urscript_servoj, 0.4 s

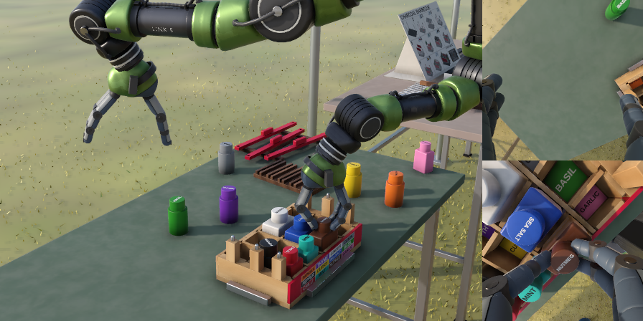R joints -40 -14 106 -16 -56 -155, 363 -16 883, -3 -1 -100, -94 -33 3, 20, tips 0 -18 144, 12 18 146, -12 19 146. L joints -8 61 30 20 -115 32, 736 89 1092, 17 -2 -99, -92 -36 -15, 126, tips 0 75 145, 12 -74 147, -12 -74 147. Torso joints 769. Base. Camera 310 1200 1529, 17 -91 -39, -98 -18 -1
servoj([-0.6997, -0.2501, 1.8474, -0.2731, -0.9775, -2.6972]) # right
rq_move(215) # right
set_thumb([0.000, -0.018, 0.144]) # right
set_index([0.012, 0.018, 0.146]) # right
set_middle([-0.012, 0.019, 0.146]) # right
servoj([-0.1478, 1.0565, 0.5224, 0.3540, -2.0117, 0.5621]) # left
rq_move(0) # left
set_thumb([0.000, 0.075, 0.145]) # left
set_index([0.012, -0.074, 0.147]) # left
set_middle([-0.012, -0.074, 0.147]) # left
set_torso([0.769])
set_base([0.000, 0.000, 0.0000])

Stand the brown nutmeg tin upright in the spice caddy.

servoj([-0.7003, -0.2479, 1.8147, -0.2799, -0.9459, -2.6861]) # right
rq_move(244) # right
set_thumb([0.000, 0.000, 0.136]) # right
set_index([0.012, 0.000, 0.140]) # right
set_middle([-0.012, 0.002, 0.140]) # right
set_base([0.000, 0.000, 0.0002])
